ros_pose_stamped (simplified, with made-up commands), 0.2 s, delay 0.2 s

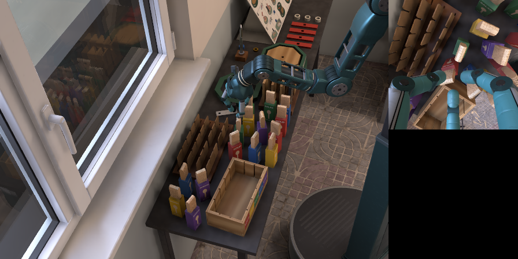R 370 322 231, 9 5 -99, -86 -50 -10, 26, tips 0 -21 152, 19 11 152, -18 11 152. Base. Camera -586 1179 1527, 56 -39 -73, -64 -76 -9
pose: {position: {x: 0.3704, y: 0.3219, z: 0.2313}, orientation: {x: -0.865, y: 0.498, z: -0.026, w: 0.045}}
gripper: {position: 0.0260}
thumb: {thumb_x: 0.0000, thumb_y: -0.0211, thumb_z: 0.1524}
index: {index_x: 0.0185, index_y: 0.0107, index_z: 0.1521}
middle: {middle_x: -0.0185, middle_y: 0.0107, middle_z: 0.1520}
base: {forward: 0.0000, left: 0.0000, turn_left: 0.000}

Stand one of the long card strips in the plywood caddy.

pose: {position: {x: 0.4190, y: 0.3905, z: 0.1984}, orientation: {x: -0.855, y: 0.493, z: -0.078, w: 0.137}}
gripper: {position: 0.0265}
index: {index_x: 0.0189, index_y: 0.0107, index_z: 0.1522}
middle: {middle_x: -0.0189, middle_y: 0.0107, middle_z: 0.1522}
base: {forward: 0.0001, left: 0.0000, turn_left: -0.001}
